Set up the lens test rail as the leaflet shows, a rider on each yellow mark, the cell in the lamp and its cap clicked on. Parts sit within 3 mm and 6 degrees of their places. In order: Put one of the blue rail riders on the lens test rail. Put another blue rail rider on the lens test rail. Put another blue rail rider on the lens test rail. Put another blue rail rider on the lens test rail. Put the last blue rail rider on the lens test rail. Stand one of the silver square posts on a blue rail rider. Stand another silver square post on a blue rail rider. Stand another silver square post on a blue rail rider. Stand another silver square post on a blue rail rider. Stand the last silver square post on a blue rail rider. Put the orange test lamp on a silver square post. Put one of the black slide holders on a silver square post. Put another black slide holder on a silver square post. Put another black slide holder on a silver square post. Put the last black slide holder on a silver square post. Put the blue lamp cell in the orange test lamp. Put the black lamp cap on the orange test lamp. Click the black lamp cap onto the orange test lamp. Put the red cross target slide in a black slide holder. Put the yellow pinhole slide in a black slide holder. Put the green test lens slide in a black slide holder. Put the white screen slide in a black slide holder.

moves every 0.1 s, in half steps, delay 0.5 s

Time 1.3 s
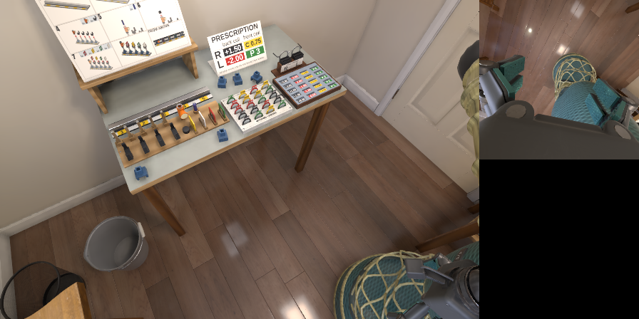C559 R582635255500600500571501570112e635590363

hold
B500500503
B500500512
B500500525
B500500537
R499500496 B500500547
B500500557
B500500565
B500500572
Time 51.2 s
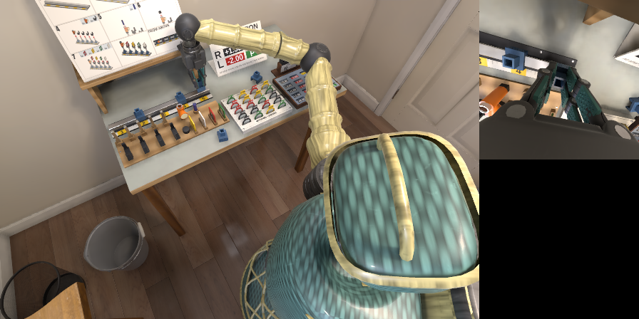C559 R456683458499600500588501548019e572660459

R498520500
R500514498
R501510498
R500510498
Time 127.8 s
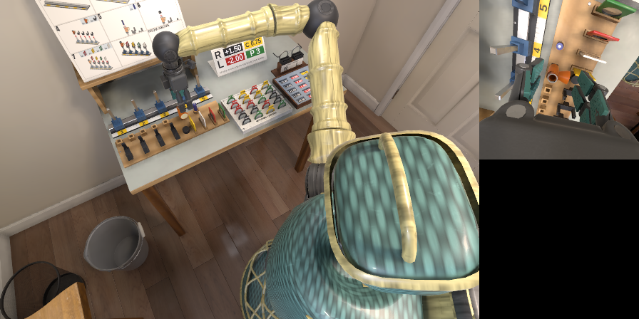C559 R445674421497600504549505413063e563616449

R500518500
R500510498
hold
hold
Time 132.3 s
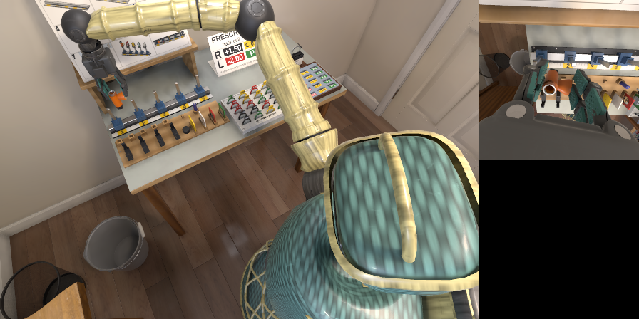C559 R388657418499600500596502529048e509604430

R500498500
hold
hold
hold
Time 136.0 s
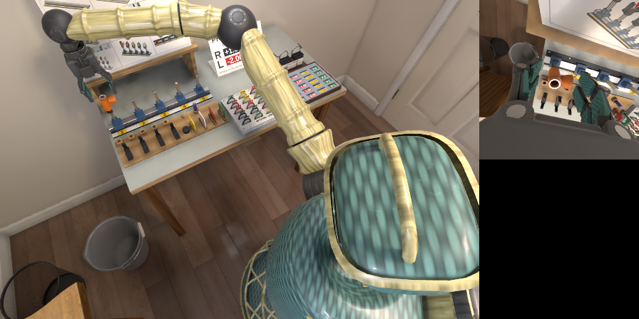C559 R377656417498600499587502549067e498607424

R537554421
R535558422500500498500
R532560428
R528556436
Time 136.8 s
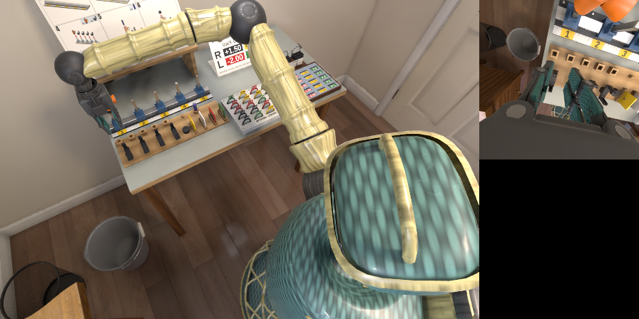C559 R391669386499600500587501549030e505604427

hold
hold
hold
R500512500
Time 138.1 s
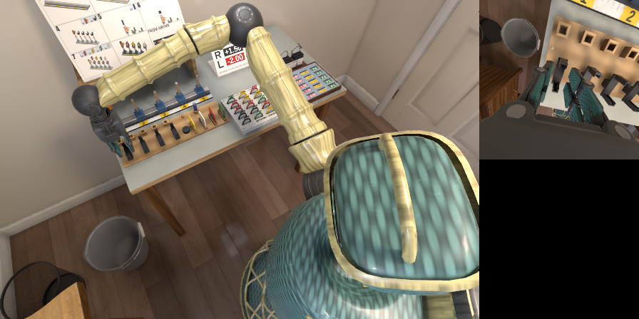C559 R396686376499600500587501549030e503608428

R500500500500500500470
hold
hold
R500498498
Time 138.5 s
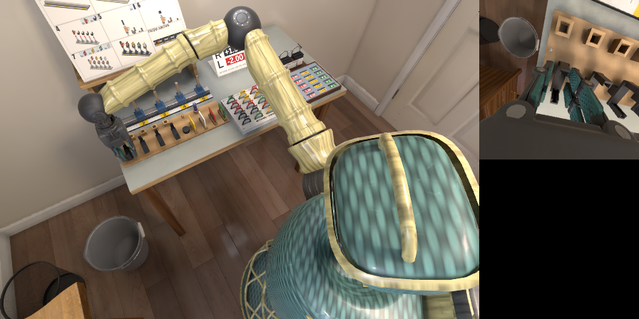C559 R396693376499600500587501549030e502610429

hold
hold
R500486498
R500474498
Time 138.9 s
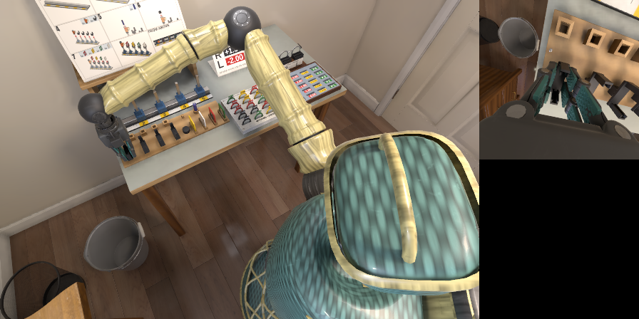C559 R396693376499600500587501549018e502610429

R501464498
R500458502
R504450524
R507444548
R511444569
R511452582
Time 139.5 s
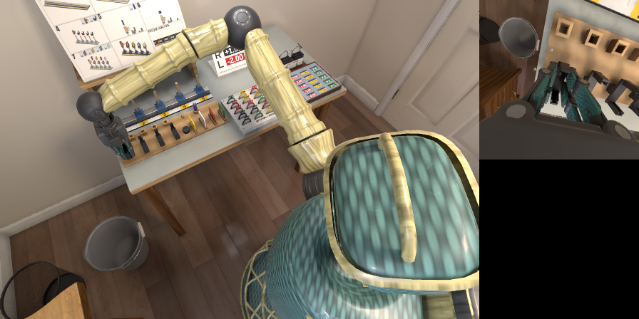C559 R396690376499600500587500549018e502609428

R508458586500500500500
R507462591
R505464591
R502468592
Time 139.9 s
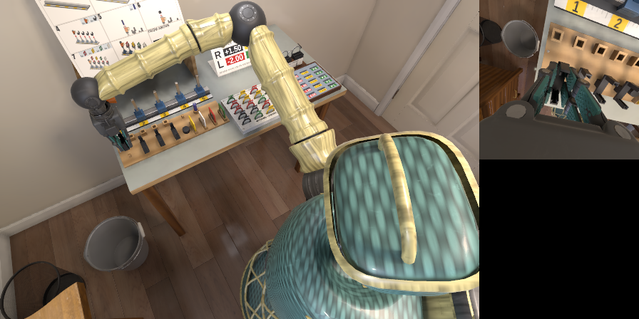C559 R397680381499600500587501549018e506607430

R496474587
R492480578
R491488556
R491494531
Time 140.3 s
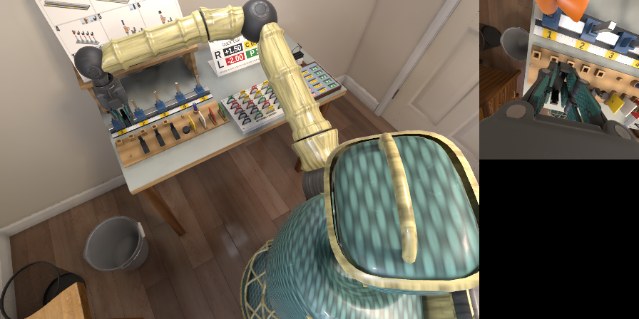C559 R398670400499600499587501549018e514608434

R493498512
R497498503500500500500
hold
hold
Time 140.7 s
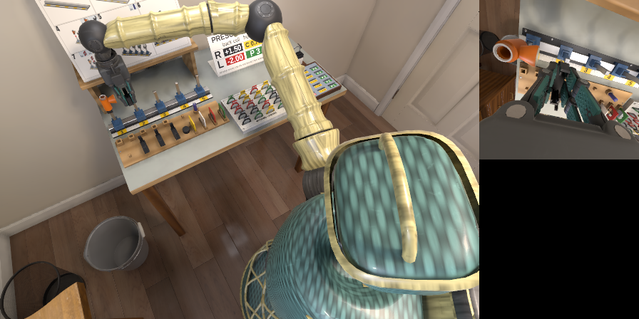C559 R398664419499600499587501549018e518610437

hold
R500508500
R502516501
R502520500
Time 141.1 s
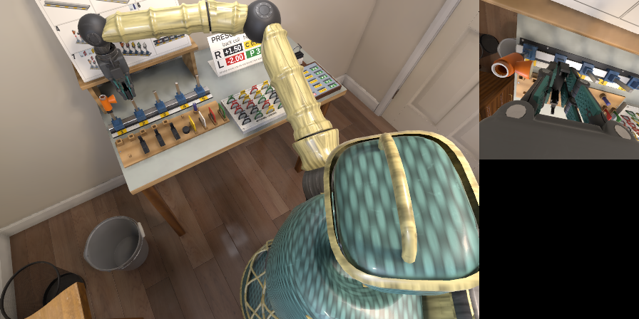C559 R396664423499600499587501549018e517610437

R500518498
R500518498
R500518498
R500514498
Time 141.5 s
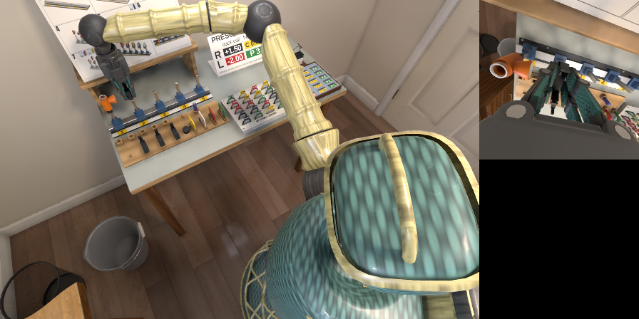C559 R397665424499600499587501549018e517610437

R500508498
hold
hold
hold
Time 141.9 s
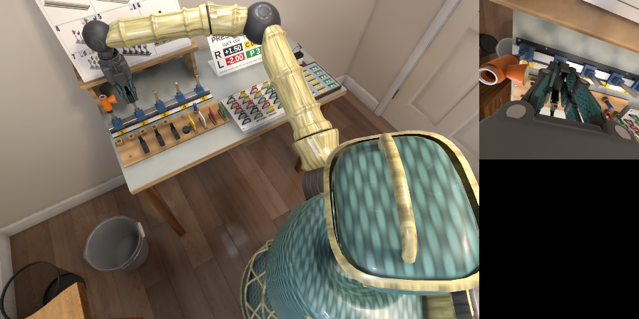C559 R397669424499600499587501549018e517612438

R500500498500500500511
hold
hold
hold
hold
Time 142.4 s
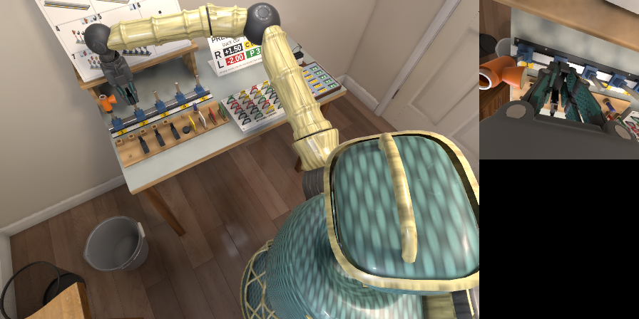C559 R396671424499600499587501549018e517613438

hold
hold
hold
hold
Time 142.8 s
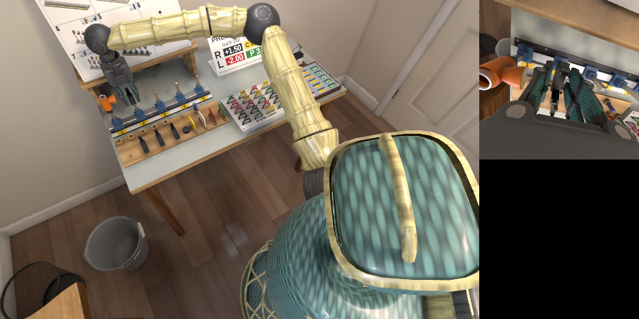C559 R396671424499600499587501549029e517613438

hold
hold
hold
R500486498
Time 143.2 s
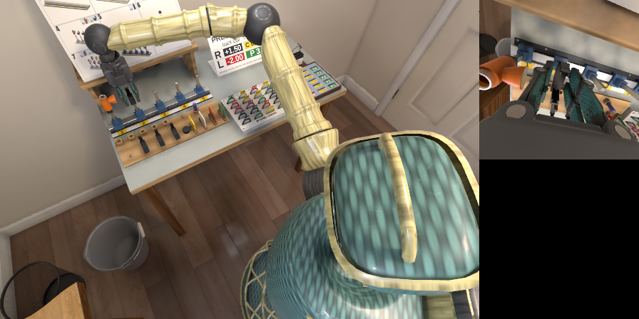C559 R396671424499600499587501549029e517613438

R501472498
R501454498
R503444495
R508446471
R517460444
R524486422
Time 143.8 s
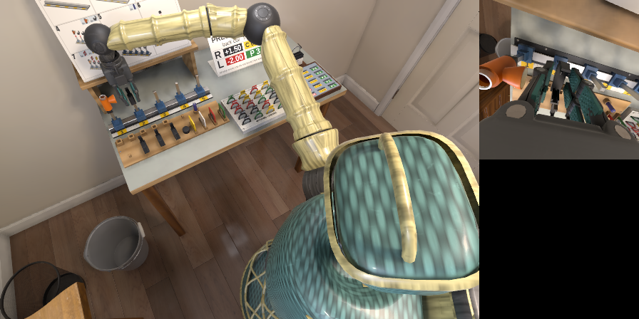C559 R396670424499600499587501549029e517612438

R526512413
R526530413
R527538415500500500500
R525546418
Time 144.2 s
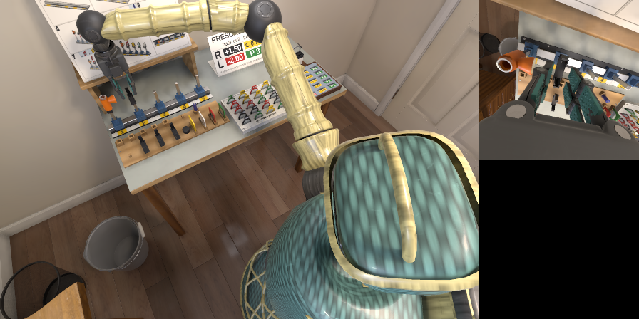C559 R397660421499600499587501549029e517608436

R524552422
R519558436e493500496
R516558449e489504497
R511546469
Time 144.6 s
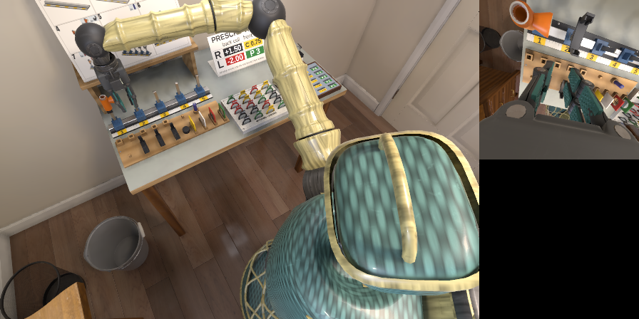C559 R403661404499600500587501549029e520606436

R505530486
R501516496
hold
hold
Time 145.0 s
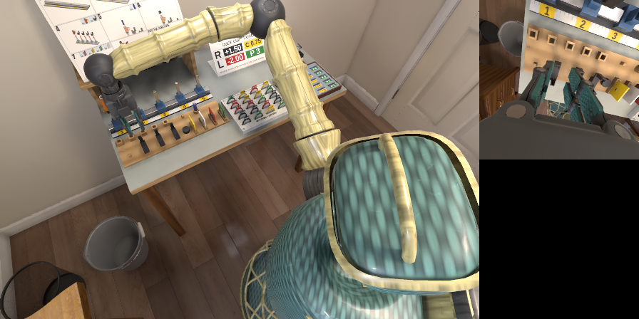C559 R408672388499600500587501549029e519606435

hold
hold
R500510500
R500522500
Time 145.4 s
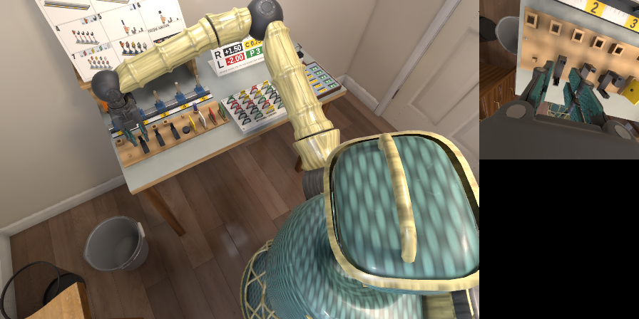C559 R409680383499600500587501549029e518607436

R500534500
R500542500
R500544500
R500540498502500500500
R500526498
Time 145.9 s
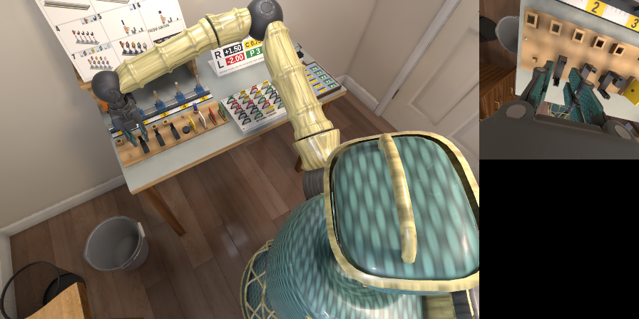C559 R409680383499600500587501549029e518608436

R501512498
R502502500
R500500500
R500500498500500500470
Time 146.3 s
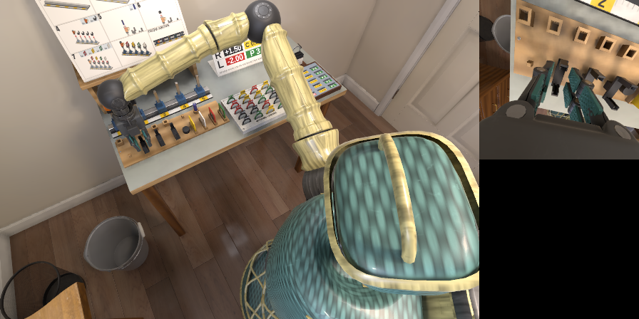C559 R409689384499600500587501549029e516610437

hold
hold
hold
hold
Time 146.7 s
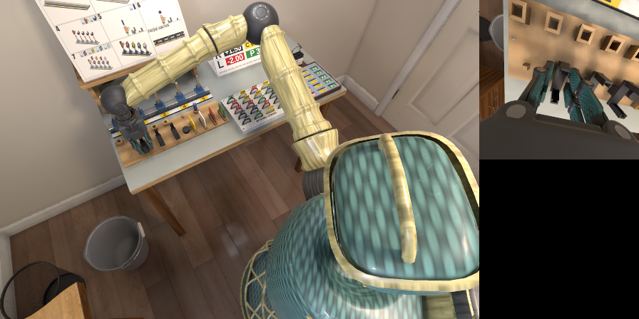C559 R409693384499600500587501549029e515611437

hold
R500486500
R500474500
R500464498
R500458502
R504450526
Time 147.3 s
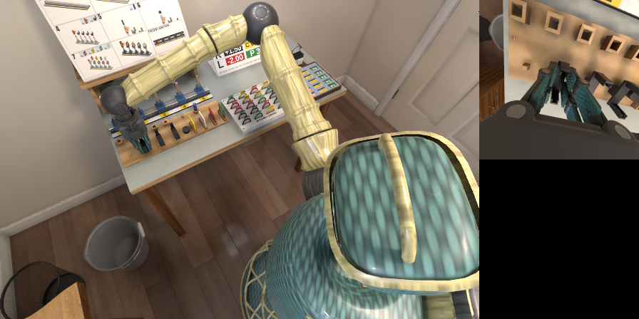C559 R409693383499600500587501549018e515611437

R509444553
R510446576
R513452587
R512456594
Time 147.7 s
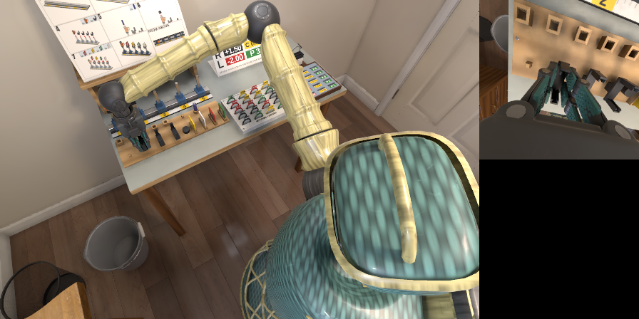C559 R409688384499600500587501549018e516610436

R513460596
R513464596
R515466597500500500500
R514472593
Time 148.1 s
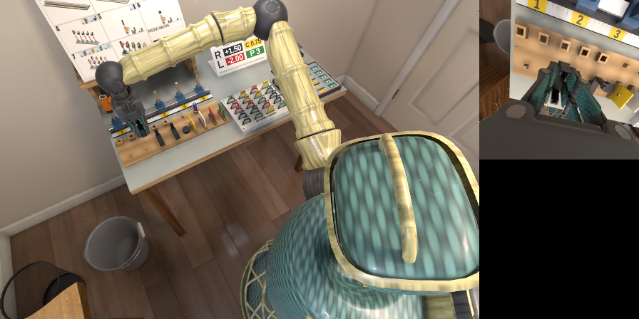C559 R411677394499600500587501549018e523609438

R510478586
R506488560
R505496536
R503500514
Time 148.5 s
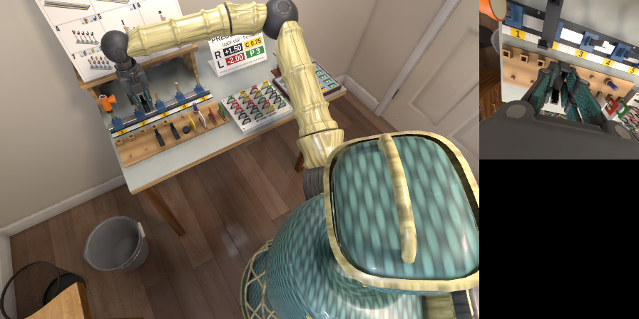C559 R413668415499600500587501549018e531611442

R501500504
hold
hold
hold
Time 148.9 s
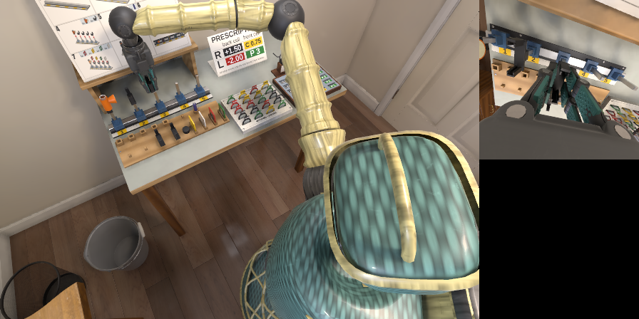C559 R416664433499600499587502549018e536614445

R499506496
R499516496
R500520498
R500520500
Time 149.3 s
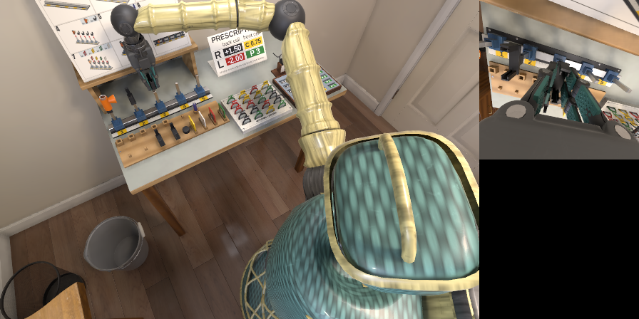C559 R416664435499600500587501549018e537614445

R500518498
R500518498
R500514498
R500510498
hold
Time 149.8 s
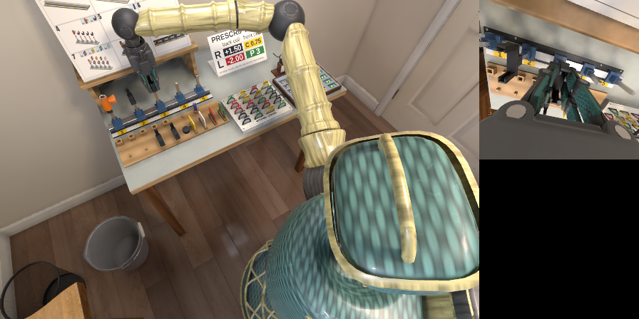C559 R416667435499600500587501549018e536615446

hold
R500500500500500500511
hold
hold
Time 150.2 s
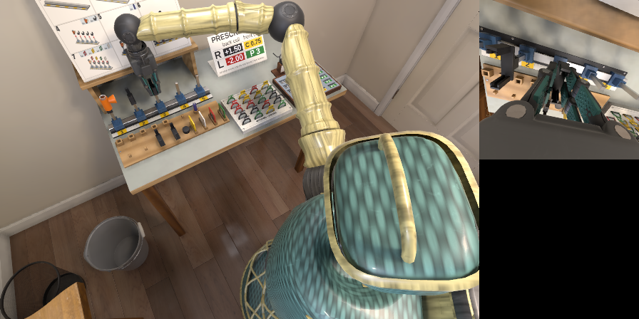C559 R416671435499600500587501549018e536616446

hold
hold
hold
hold
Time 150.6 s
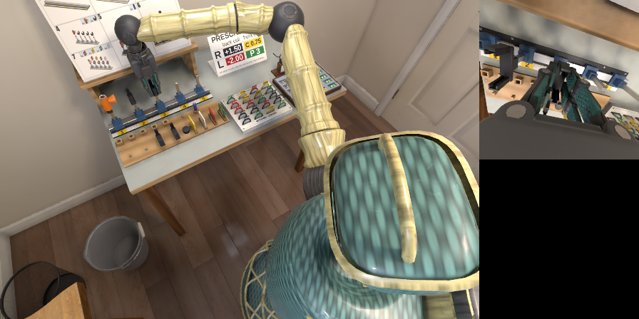C559 R416671435499600500587501549024e536617446

hold
hold
R501486498
R501472498
R500454498
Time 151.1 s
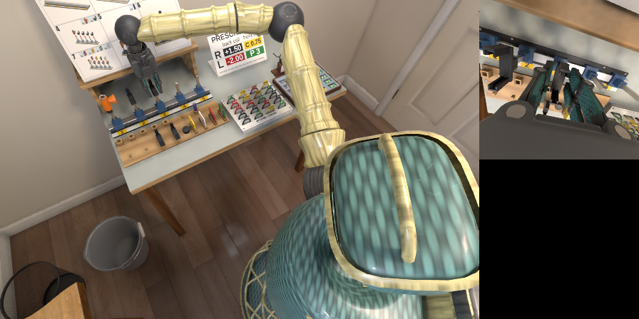C559 R416671435499600500587501549029e536617446

R501444494
R504440472
R508450447
R510482423
R514516412
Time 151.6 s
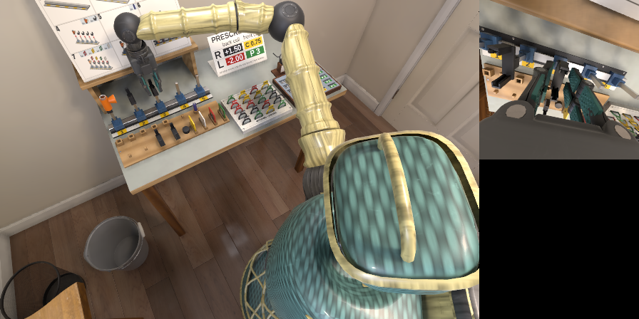C559 R416669435499600500587501549029e537616446

R513540410
R514548412
R512554413
R513556417
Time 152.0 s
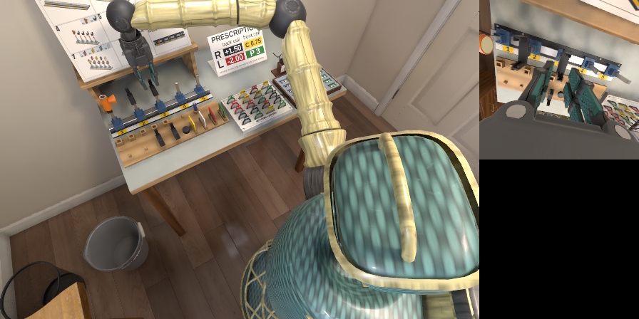C559 R417657429499600500587501549029e537611444

R511556425
R509554436
R506542455
R504528474
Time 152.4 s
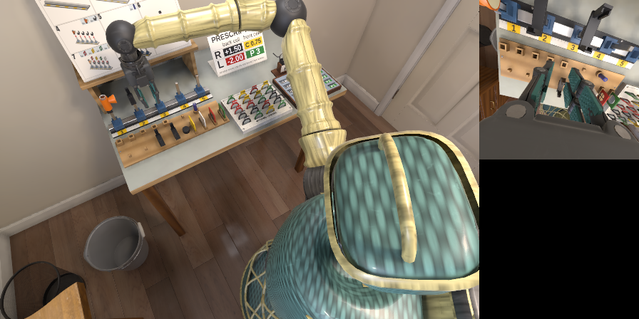C559 R420664410499600500587501549029e536610443

R502512489
R501504496
hold
hold
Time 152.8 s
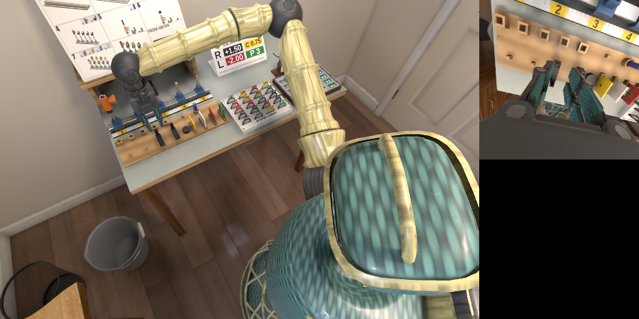C559 R422676394499600500587501549029e533610442

hold
R500510500
R502522500
R502534500
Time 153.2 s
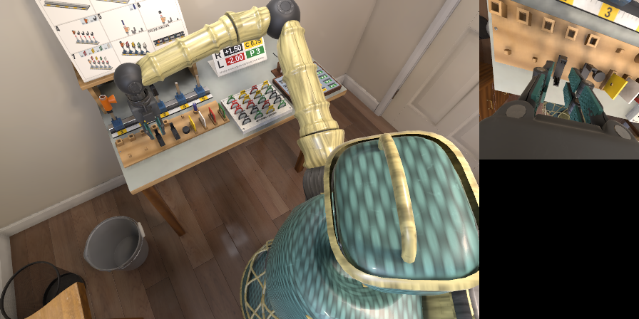C559 R423680391499600500587501549029e532611442

R500540500
R500542500
R500540500
R500526498
R500512498
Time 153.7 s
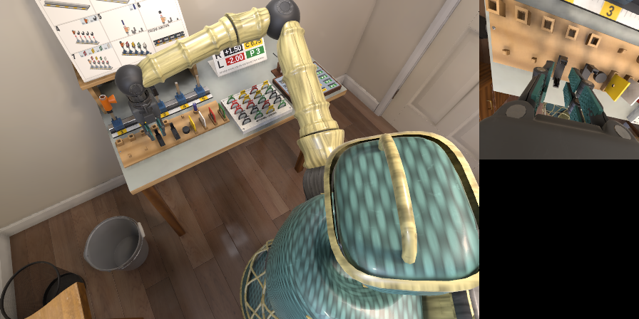C559 R423682391499600500587501549029e532612443

hold
R500500500
R500500500500500500470
hold
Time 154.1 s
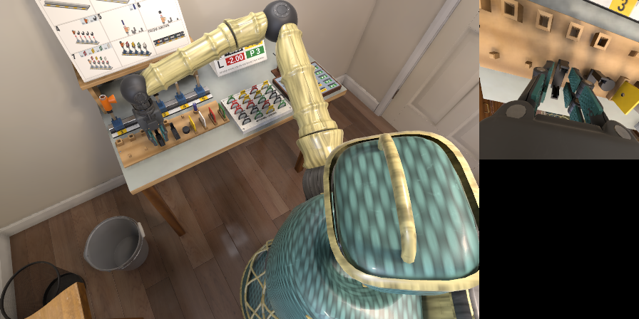C559 R423691391499600499587501549029e530614444

hold
hold
hold
hold
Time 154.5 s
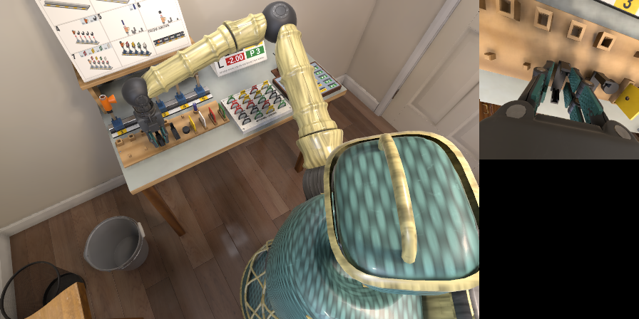C559 R423693391499600499587501549029e530615444

R500488500
R502474500
R501462498
R502456501
R510448526
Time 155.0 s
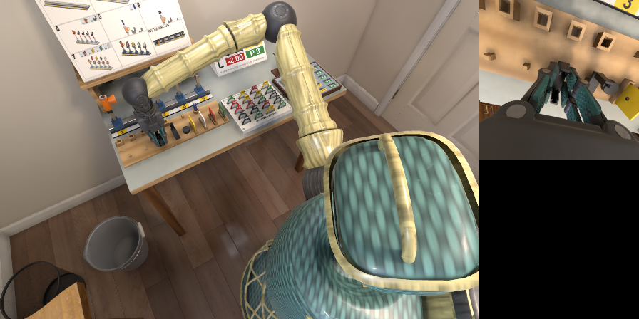C559 R423693391499600499587501549018e530615444

R521444555
R531448579
R532454591
R534460597
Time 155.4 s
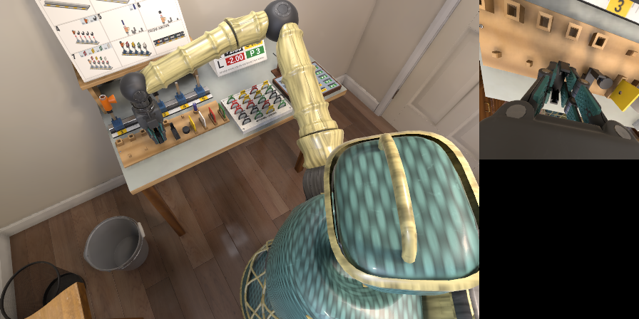C559 R423687391499600499587501549018e531614444

R532462599
R529466602
R525470603
R518474603
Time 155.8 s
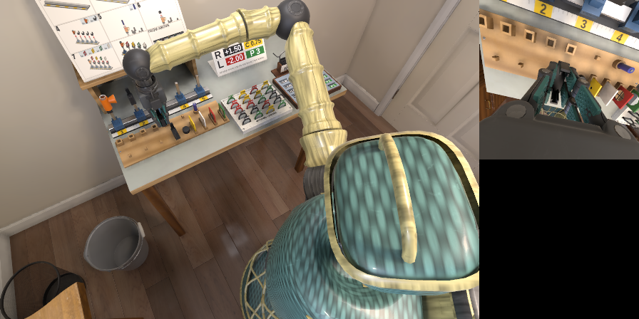C559 R428676405499600499587502549018e540614446

R512478594
R502486569
R494492543
R492496518
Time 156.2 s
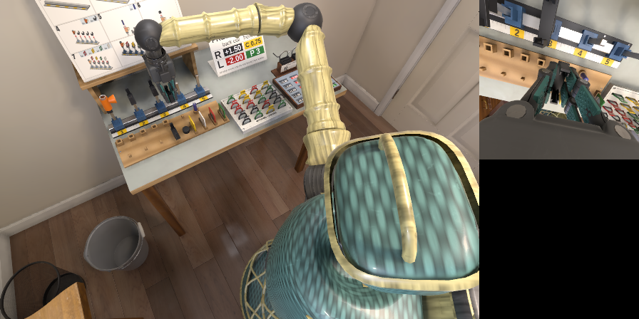C559 R435668426499600499587502549018e552620450

hold
R500498500
hold
hold
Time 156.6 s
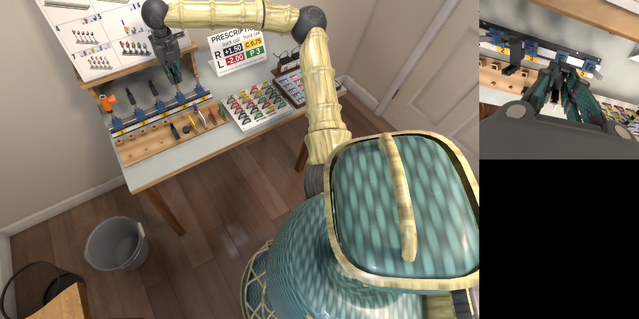C559 R436664444499600499587501549018e556623452

hold
R500506498
R500514498
R500520498
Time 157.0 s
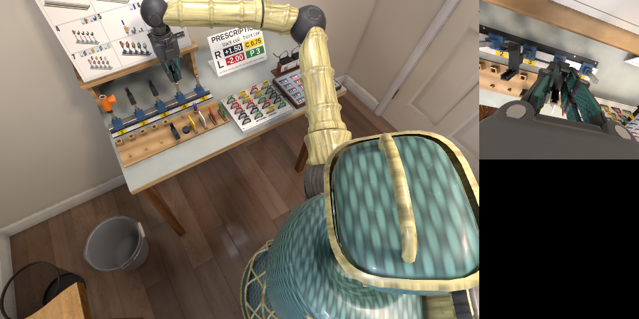C559 R436664446499600500587501549018e556622451

R500520500
R500520498
R501518498
R501514498
R500508498
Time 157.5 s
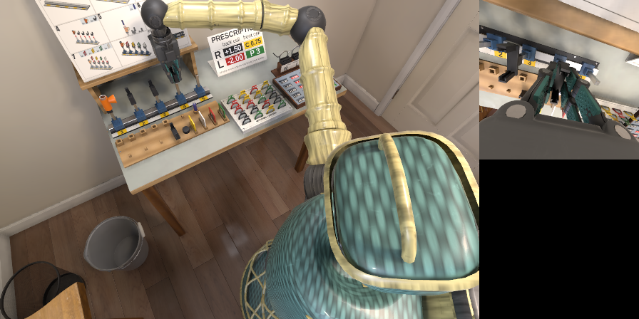C559 R436666446499600500587501549018e556623451

R500504498
hold
hold
R500500500500498500511
